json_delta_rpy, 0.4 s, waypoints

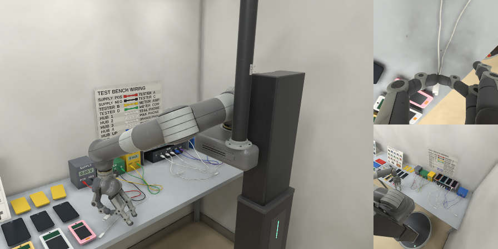R 336 463 45, -1 -1 -100, -83 -56 2, 0, tips 0 -7 158, 30 96 176, 0 13 159, -30 107 171. Base. Camera -559 854 721, 71 -64 -30, -67 -74 1

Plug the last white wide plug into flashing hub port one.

{"arm": {"position": {"x": -0.8, "y": 0.8, "z": 7.6}, "thumb": {"thumb_x": 0.0, "thumb_y": 8.0, "thumb_z": -3.9}, "index": {"index_x": 0.0, "index_y": 0.5, "index_z": -0.8}, "middle": {"middle_x": 0.0, "middle_y": -10.1, "middle_z": -4.9}, "ring": {"ring_x": 0.0, "ring_y": 2.3, "ring_z": -1.2}}, "base": {"forward": 0.1, "left": 0.0, "turn_left": 0.0}}
